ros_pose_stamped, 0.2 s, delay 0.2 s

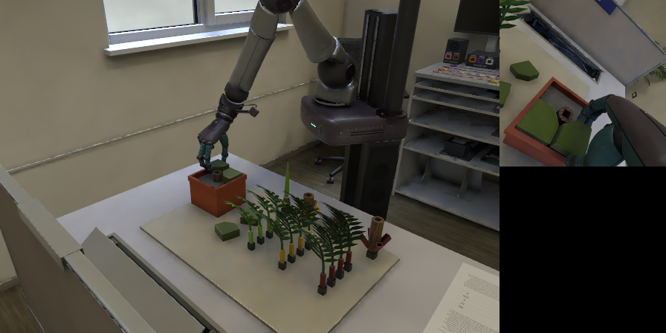R 458 35 132, 1 0 -100, 83 56 1, 50, tips 15 12 125, 24 78 126, 6 78 126, -11 42 56, -22 42 51. Base. Camera 575 1139 673, -18 -88 -45, -98 21 -1
pose: {position: {x: 0.4584, y: 0.0351, z: 0.1323}, orientation: {x: 0.469, y: 0.883, z: 0.003, w: 0.005}}
gripper: {position: 0.0505}
thumb: {thumb_x: 0.0152, thumb_y: 0.0125, thumb_z: 0.1245}
index: {index_x: 0.0236, index_y: 0.0778, index_z: 0.1256}
middle: {middle_x: 0.0065, middle_y: 0.0781, middle_z: 0.1255}
ring: {ring_x: -0.0105, ring_y: 0.0423, ring_z: 0.0560}
little: {little_x: -0.0221, little_y: 0.0417, little_z: 0.0510}
base: {forward: 0.0000, left: 0.0000, turn_left: 0.000}

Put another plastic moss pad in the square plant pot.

pose: {position: {x: 0.4586, y: 0.0347, z: 0.1237}, orientation: {x: 0.469, y: 0.883, z: 0.003, w: 0.005}}
gripper: {position: 0.0355}
thumb: {thumb_x: 0.0161, thumb_y: 0.0246, thumb_z: 0.1234}
index: {index_x: 0.0229, index_y: 0.0716, index_z: 0.1252}
middle: {middle_x: 0.0063, middle_y: 0.0718, middle_z: 0.1244}
ring: {ring_x: -0.0108, ring_y: 0.0425, ring_z: 0.0557}
little: {little_x: -0.0217, little_y: 0.0417, little_z: 0.0510}
base: {forward: -0.0001, left: 0.0000, turn_left: 0.000}
